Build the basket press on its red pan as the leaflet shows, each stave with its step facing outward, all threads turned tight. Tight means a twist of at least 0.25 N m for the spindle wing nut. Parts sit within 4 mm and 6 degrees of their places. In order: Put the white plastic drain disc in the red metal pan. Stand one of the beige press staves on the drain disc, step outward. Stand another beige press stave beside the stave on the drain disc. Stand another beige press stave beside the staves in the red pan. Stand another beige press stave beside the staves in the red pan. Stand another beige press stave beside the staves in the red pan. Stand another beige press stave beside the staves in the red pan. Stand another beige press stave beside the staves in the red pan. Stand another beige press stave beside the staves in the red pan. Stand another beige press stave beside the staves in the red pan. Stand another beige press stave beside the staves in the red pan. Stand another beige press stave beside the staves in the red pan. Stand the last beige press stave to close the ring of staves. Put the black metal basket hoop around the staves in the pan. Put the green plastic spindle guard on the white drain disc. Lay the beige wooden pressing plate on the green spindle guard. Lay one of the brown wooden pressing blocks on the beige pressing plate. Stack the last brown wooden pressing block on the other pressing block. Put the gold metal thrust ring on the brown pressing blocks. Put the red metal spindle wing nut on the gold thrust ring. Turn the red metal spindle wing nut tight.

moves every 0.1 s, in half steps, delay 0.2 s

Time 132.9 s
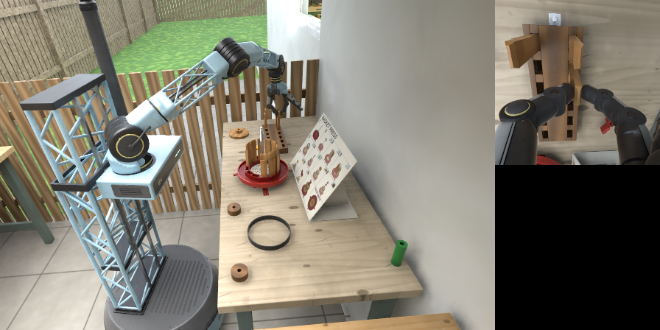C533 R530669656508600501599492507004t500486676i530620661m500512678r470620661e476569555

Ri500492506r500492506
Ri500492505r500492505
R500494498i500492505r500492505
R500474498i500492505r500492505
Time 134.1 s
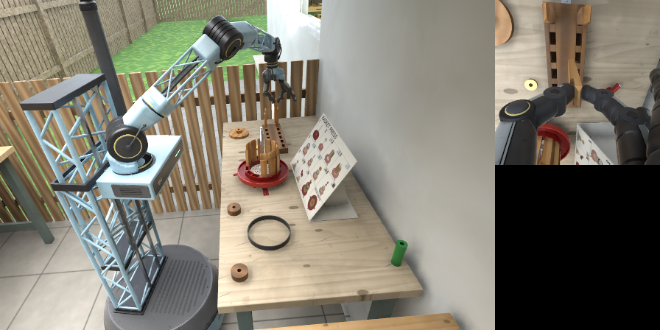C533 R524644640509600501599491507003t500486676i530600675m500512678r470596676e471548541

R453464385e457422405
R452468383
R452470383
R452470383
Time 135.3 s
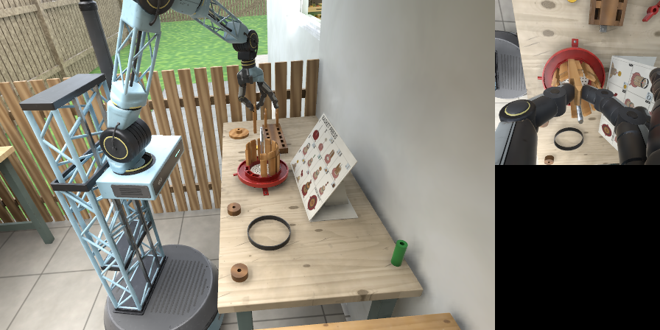C533 R496625571509600501599491507003t500486676i530600675m500512678r470594676e429504490

R470492425
R472498429
R474506435
R483514457
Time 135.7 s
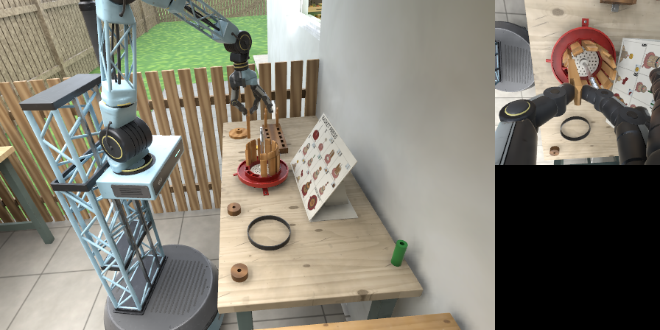C533 R489623554508600501599491507003t500486676i530600675m500512678r470594676e408497489

R491516478
hold
hold
hold
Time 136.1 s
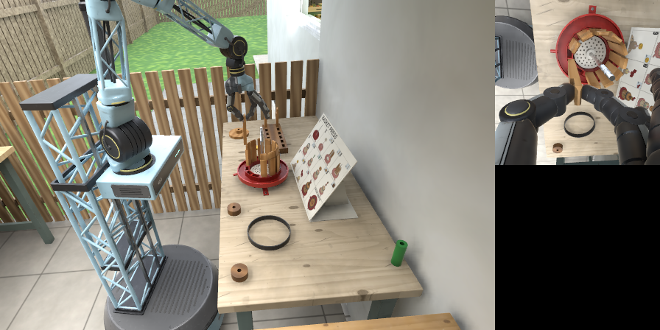C533 R486626546508600501599492507003t500486676i530600675m500512678r470594676e398495492

R500500500
R500504500
R498520498500500498500
R496540498500500494500
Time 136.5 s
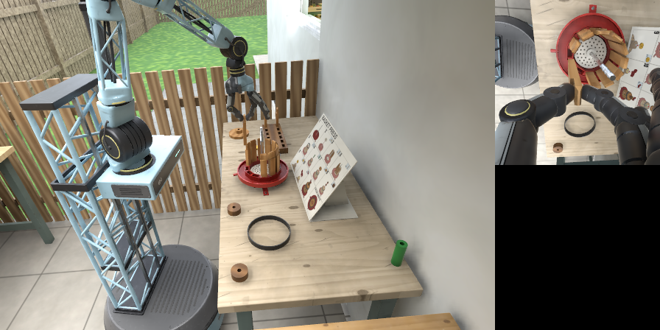C533 R486626546508600501599492507003t500486676i530600675m500512678r470594676e399495492

R496568500e555510472
R498588500
R502600500
R498596502
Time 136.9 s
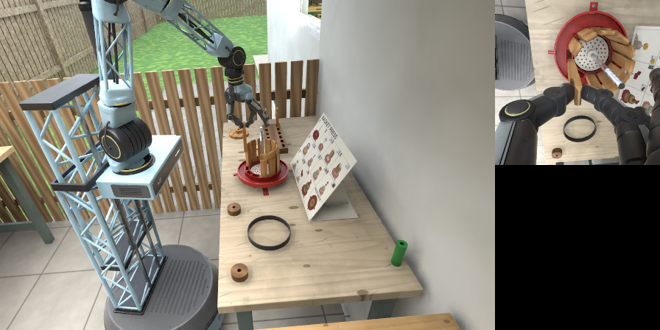C533 R485637546510599500599490507003t500486676i530600675m500512678r470594676e405497488

R496578502
R498558500
R498542498
R498532500
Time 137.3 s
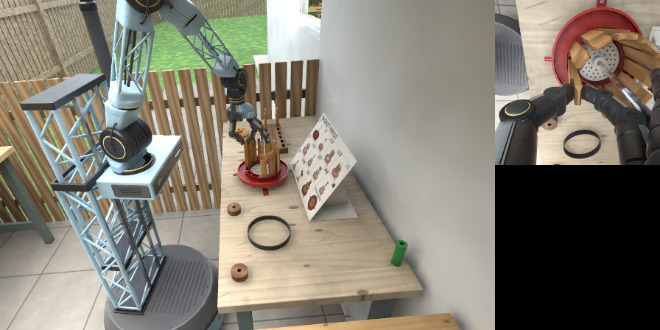C533 R485657546510599500599490507003t500486676i530600675m500512678r470594676e428503486

R500530500
R500528500
R498518500
hold
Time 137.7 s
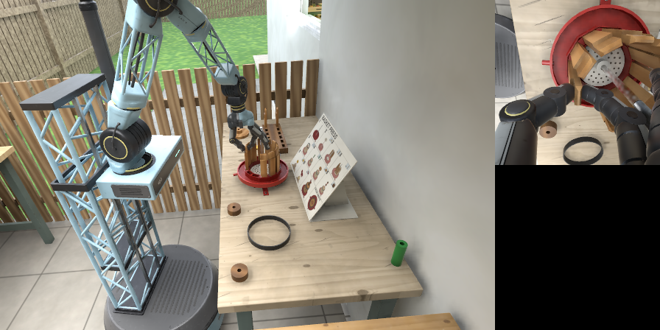C533 R485664546510599500599490507003t500486676i530600675m500512678r470594676e434506488

R500500498
hold
Rt500510496m500483492
R500502500t500503499m500494498
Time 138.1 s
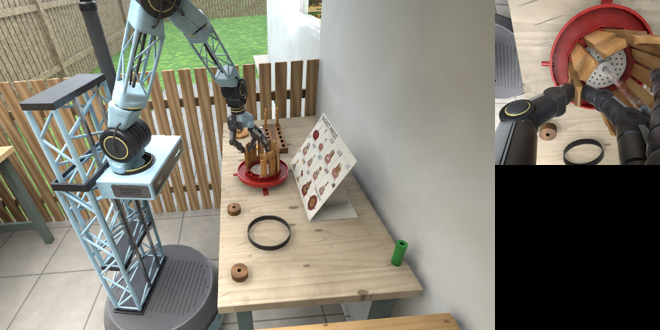C533 R485665546511599500599489507003t500486675i530600675m500512678r470594676e434506488

Rt500499500m500501500
hold
Rt500499500
Rt500499500m500500499
R500494500t500497500i500503498m500503500r500504498
R500472500t500492500i500510494m500507500r500512494e482492485
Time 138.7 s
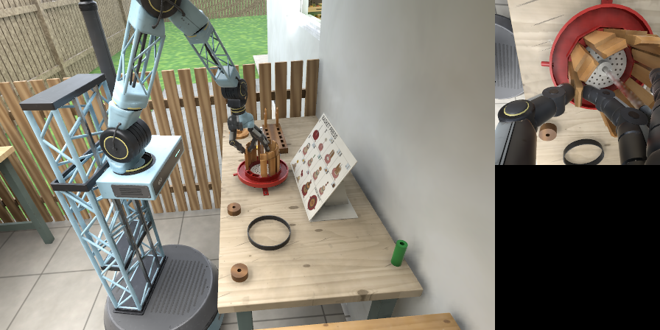C533 R485665546511599500599489507007t500485676i530600675m500515679r470594676e434506488

R500446500t500489500i500517489m500510500r500516491e457482479
R500418498t500489500i500518487m500510500r500521488
R500400500r500515491
R502394514t500496500i500510492r500511492
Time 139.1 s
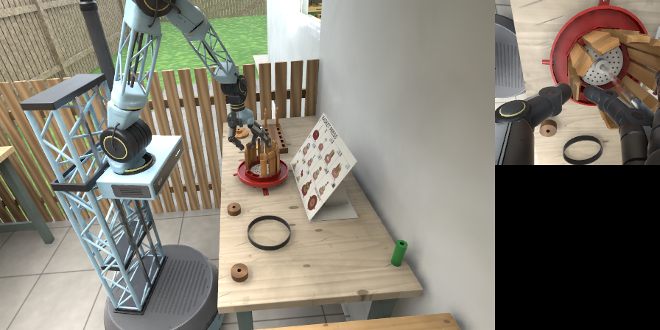C533 R485659546511599500599489507018t500479676i530608670m500520678r470604671e429504486

R509400532r500507494
R514438554i500504497r500506495
R516480572i500501499
R520504579r500502498e584524501
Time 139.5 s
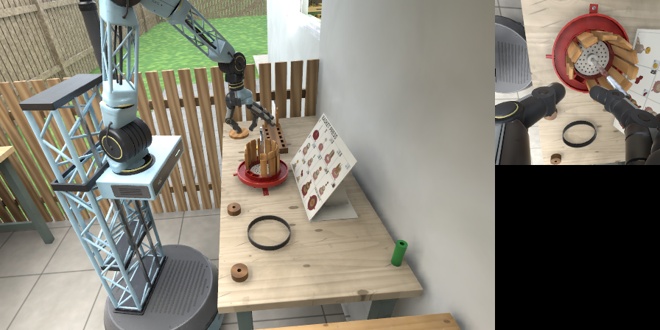C533 R486636551511599500599489507032t500471676i530624658m500527678r470621660e411498488

R521512583
R519514587i500502498
R519516591
R519520595
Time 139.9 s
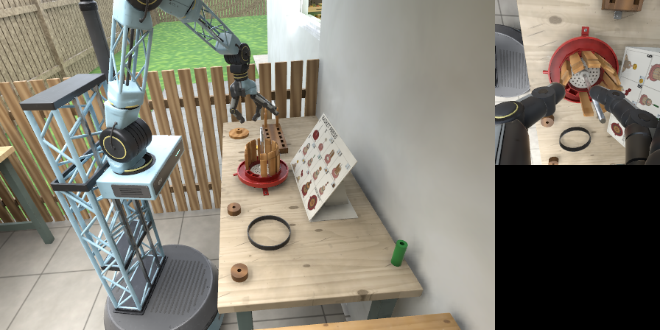C533 R490636568510599500599490507032t500471676i530622659m500527678r470624657e429504491

R521522601502498500500i500503497e582546550
R523526611
R528528617502500500500
R526528621
